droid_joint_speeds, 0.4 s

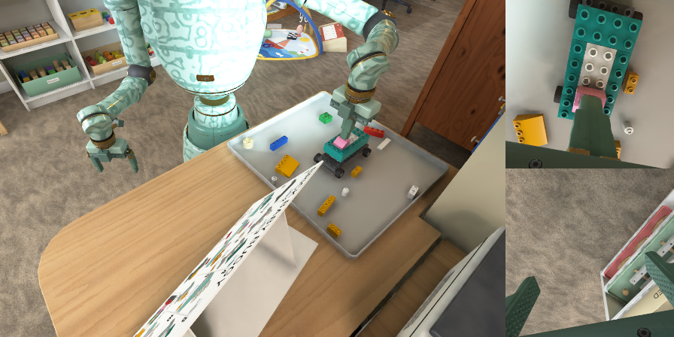R joints 6 -2 11 103 136 123 126, 372 -294 669, 0 0 -100, 0 100 0, 110. L joints 38 67 -28 108 115 -123 22, 432 415 896, 0 0 -100, 74 67 0, 0. Torso joints 293. Base. Camera 1057 169 1440, -67 0 -74, -2 100 1

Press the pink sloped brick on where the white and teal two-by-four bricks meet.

[0.00, 0.00, 0.00, 0.00, 0.00, 0.00, 0.00, 0.00, -0.03, -0.02, 0.01, -0.01, -0.05, 0.03, -0.03, 1.00, -0.001, 0.000, 0.000, 0.000]
